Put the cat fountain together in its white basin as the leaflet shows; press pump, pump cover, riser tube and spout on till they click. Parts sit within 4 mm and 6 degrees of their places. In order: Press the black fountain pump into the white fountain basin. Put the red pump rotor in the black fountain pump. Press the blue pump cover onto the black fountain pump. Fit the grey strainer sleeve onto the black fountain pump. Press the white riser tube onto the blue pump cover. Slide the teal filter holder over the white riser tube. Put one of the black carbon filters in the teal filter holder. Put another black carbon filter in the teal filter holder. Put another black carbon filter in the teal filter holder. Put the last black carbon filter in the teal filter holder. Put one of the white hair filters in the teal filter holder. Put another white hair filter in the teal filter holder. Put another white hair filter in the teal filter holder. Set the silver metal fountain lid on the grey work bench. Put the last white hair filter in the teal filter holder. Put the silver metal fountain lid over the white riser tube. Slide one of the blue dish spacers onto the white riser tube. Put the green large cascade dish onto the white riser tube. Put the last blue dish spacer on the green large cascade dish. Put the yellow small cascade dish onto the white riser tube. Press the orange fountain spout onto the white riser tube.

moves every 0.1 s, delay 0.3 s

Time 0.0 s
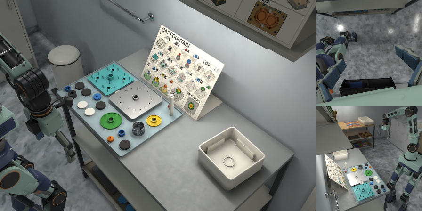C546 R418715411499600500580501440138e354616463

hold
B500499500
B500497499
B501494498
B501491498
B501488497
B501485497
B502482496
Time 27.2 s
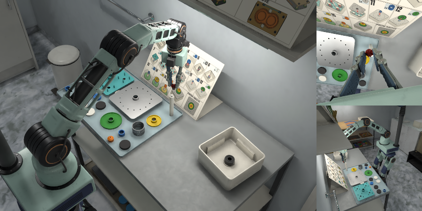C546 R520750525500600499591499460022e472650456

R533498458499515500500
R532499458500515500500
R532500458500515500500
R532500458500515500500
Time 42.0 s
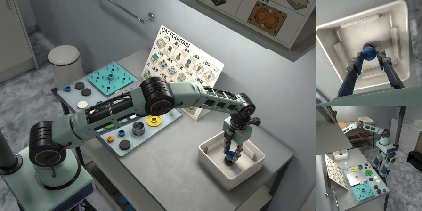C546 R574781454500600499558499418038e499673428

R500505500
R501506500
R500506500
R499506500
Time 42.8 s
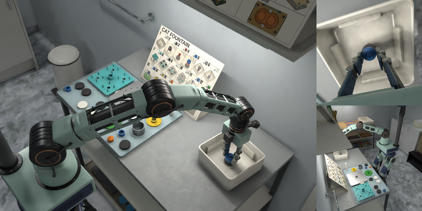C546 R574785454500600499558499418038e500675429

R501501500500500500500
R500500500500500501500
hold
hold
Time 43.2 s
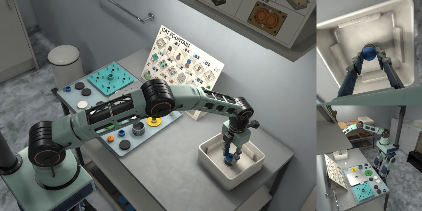C546 R574785454501600499558499418038e500675428

hold
hold
hold
R500499500
R500498500
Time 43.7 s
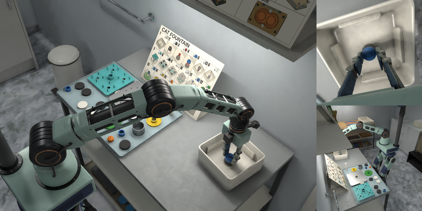C546 R574785454500600499558499418038e500675428

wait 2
R500498500499500500511
hold
R500498499500500500500
R500500499
R500495500
R500486501
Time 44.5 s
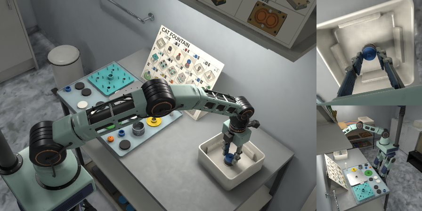C546 R574785454500600499558499418050e500675429

R495474502
R487465505
R474465511
R462475517
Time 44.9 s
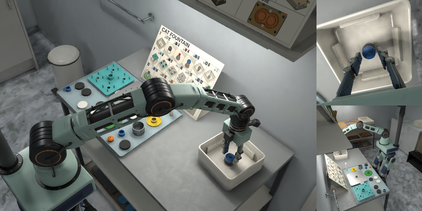C546 R574780454500600499558499418050e498670428

R455487520500500501522
R452494521
R451498521
R452502521
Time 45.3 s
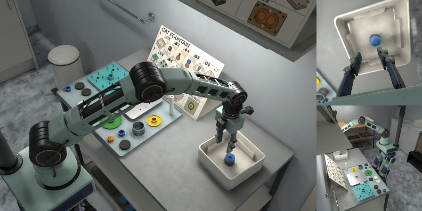C546 R561768459501600499558499418050e489653430

R452504521
R451505521
R451504521
R452504521
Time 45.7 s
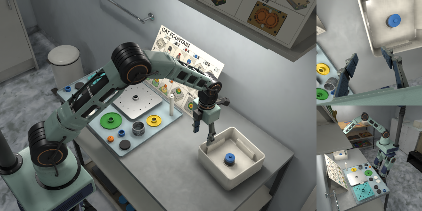C546 R540768469501600499557499418072e478642435

R452504521
R452505521
R452505521
R452505521
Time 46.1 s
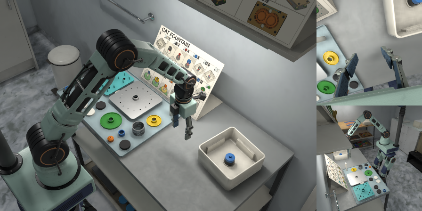C546 R519769478500600499557499418071e469636440

R452506521
R452506522
R456507520
R461509516
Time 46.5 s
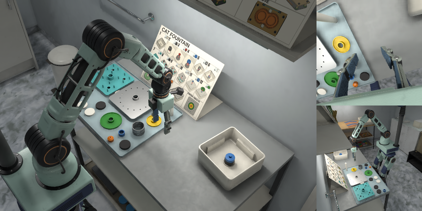C546 R498772488500600499557499418072e459633447

R472511512
R484511507
R493509503
hold
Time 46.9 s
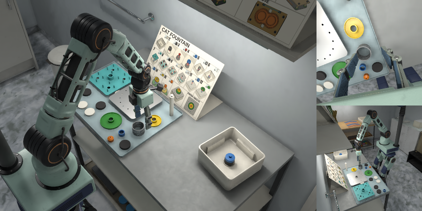C546 R479775496501600499557499418072e452633454

hold
hold
R501508501
R501516502
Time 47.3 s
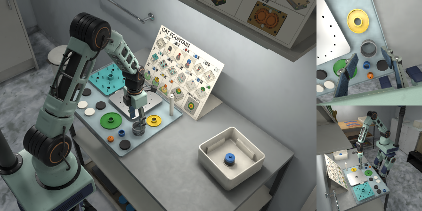C546 R477778497500600499557499418072e452634455

R501521501
R500521500
R500517500
R500512500
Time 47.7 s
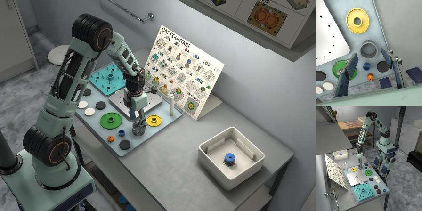C546 R477783498500600499558499418072e454638458

hold
R500501500
hold
R500500500500500500475
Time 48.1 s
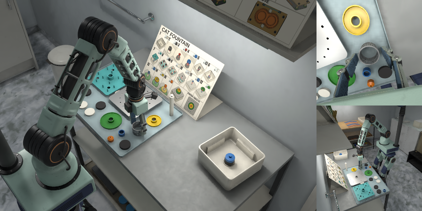C546 R477789497500600499558499418072e456642461

hold
hold
hold
hold
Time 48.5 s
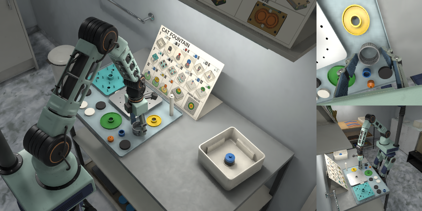C546 R477789497500600499558499418064e456642461

hold
hold
hold
R500491500
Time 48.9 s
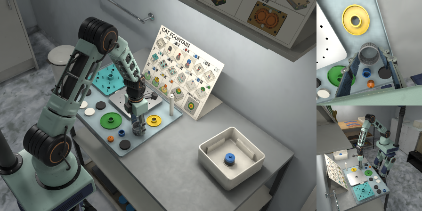C546 R477789497500600499558499418056e456642461

R502481499
R509470496
R518465492
R529467488
R537475484
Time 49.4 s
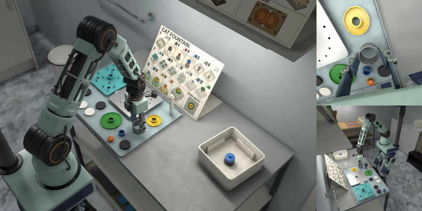C546 R478784497500600499558499418056e454637457

R542482481
R545486480
R545490480e519503483
R546492480e520505484
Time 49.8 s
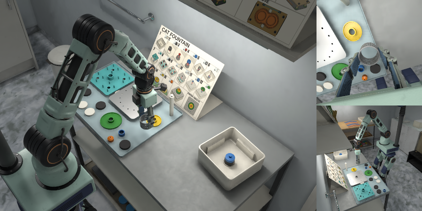C546 R491771491500600499558500418056e458632446

R546494480500500499500
R546494479
R546494480
R546494479
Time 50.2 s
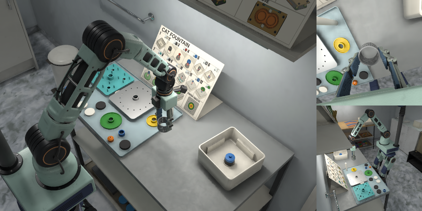C546 R511766482499600499558500418056e467634439

R546494479
R546494480
R546495480
R546496480
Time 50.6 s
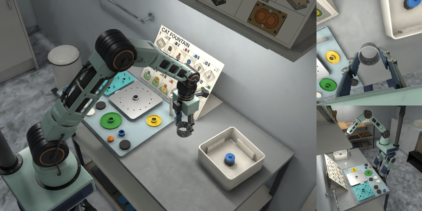C546 R531764473499600499558500418056e475639434

R547498479
R546501480
R545507481
R542513481500500498500
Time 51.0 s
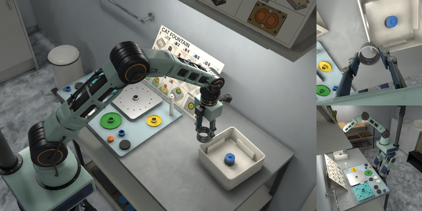C546 R551761464499600499558500418056e485648431

R532521486
R521526491
R511524497
R504517499
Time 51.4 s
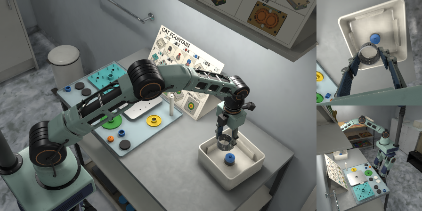C546 R570766455500600499558499418056e495662428

R500508500
hold
hold
hold
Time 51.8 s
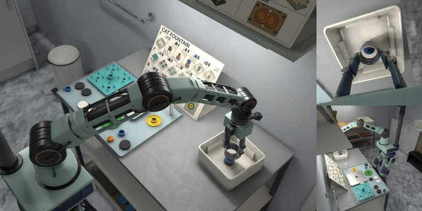C546 R574775454501600499558499418056e497668428

R500506500
R500512500500500501500
R500516500
R500516500
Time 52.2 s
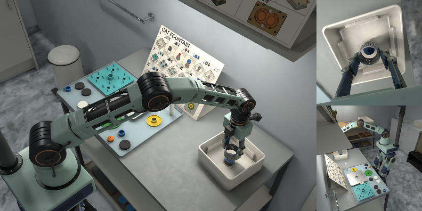C546 R574775454501600499558499418056e497668428

R500514500
R500512500
R500511500
R500510500
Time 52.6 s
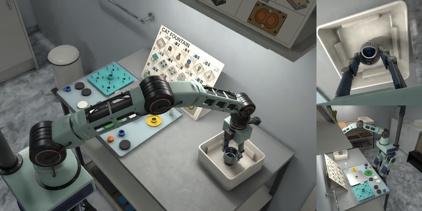C546 R574782454500600499558499418056e499673429

R500508500
R500506500
R500504500
R500503500
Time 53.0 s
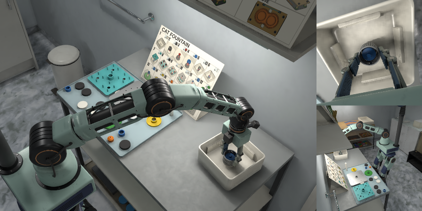C546 R574786454500600499558499418056e500675429

hold
hold
hold
R500500500500500500511
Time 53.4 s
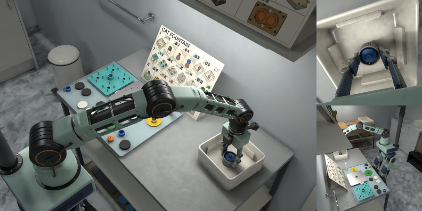C546 R574788454500600499558499418056e500676429

hold
hold
hold
R501494500
R501485500
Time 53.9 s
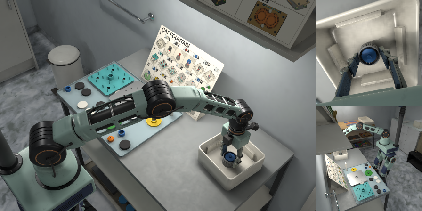C546 R574788454500600499558499418068e500676429

R499472502
R495461505
R488458513
R479463523
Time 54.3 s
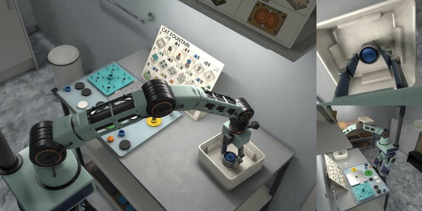C546 R574784454500600499558499418067e499672429

R472472532500500501466
R469479537
R467485539
R466489539
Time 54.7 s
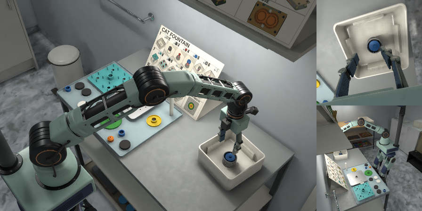C546 R568767461501600499558499418067e492659432

R466492539
R466493540
R466494540e485492515
R465494540e486493515
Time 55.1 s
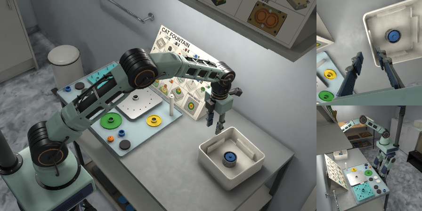C546 R553760478500600499557499418033e483651440

R466494539
R466493540
R466494540
R466494540
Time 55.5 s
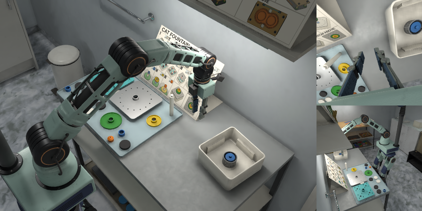C546 R538758496500600499557499418033e476647447

R468495537
R472495532
R479497524
R487501516
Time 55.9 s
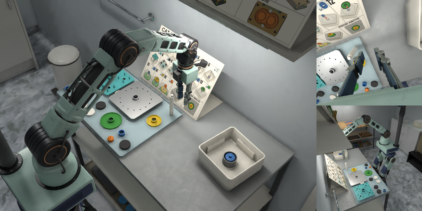C546 R524755513500600499557499418033e469647456

R493503508
hold
R500499500500500500500
R500499500
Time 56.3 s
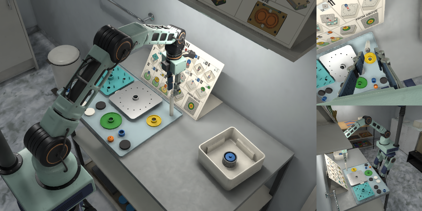C546 R515754523500600499557499418033e466648460

hold
R500505500
R500512500
R500520500
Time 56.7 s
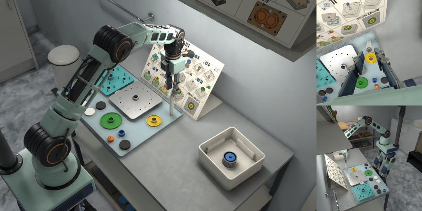C546 R515754523500600499557499418033e466648460

R500526500
R500528500
R500529500
R500528500
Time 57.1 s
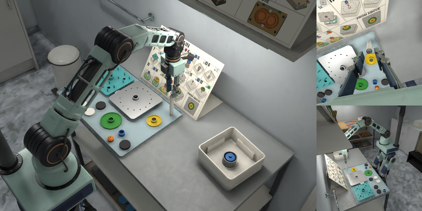C546 R515761523500600499557499418033e468651462

R500526499
R500520499
R500514500
R500508501
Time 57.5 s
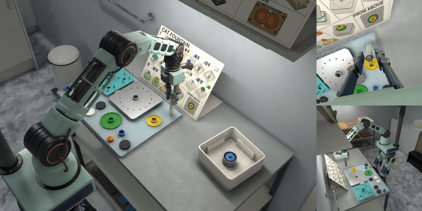C546 R515773523500600499558499418033e470657464

hold
hold
R500499499500500500476
hold
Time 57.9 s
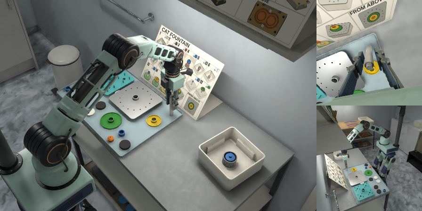C546 R515779523500600499558499418033e471660465

R500500500
hold
hold
hold
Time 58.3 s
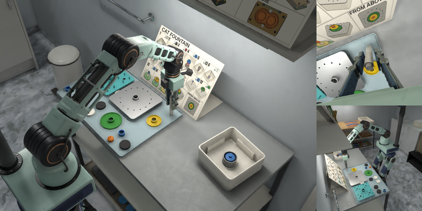C546 R515779523500600499558499418019e471659465

hold
hold
R500491500
R502480499
R508470491
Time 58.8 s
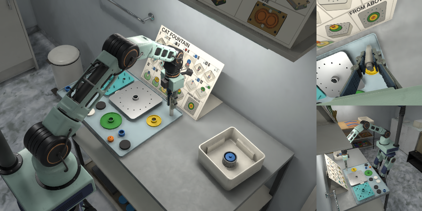C546 R515779523500600499558499418018e471659465

R516466481
R524470471
R530478465
R533484462
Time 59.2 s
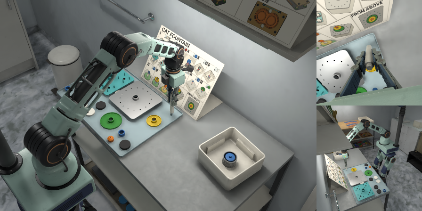C546 R517769520501600499557499418018e470653460

R534486461
R534488461
R534489461
R534490461
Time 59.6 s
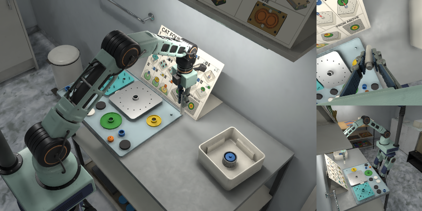C546 R530760505500600499558499418018e475648450

R534490461
R533491461
R533491461499500499500
R534493460
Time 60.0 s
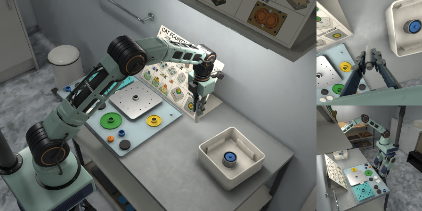C546 R545755488500600499557499418018e480648441

R534495461
R535502460
R533508462
R526518470
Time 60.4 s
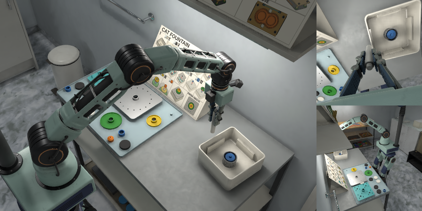C546 R560751470500600498557498418018e486651434

R518525480
R509524490
R503517496
R500508499
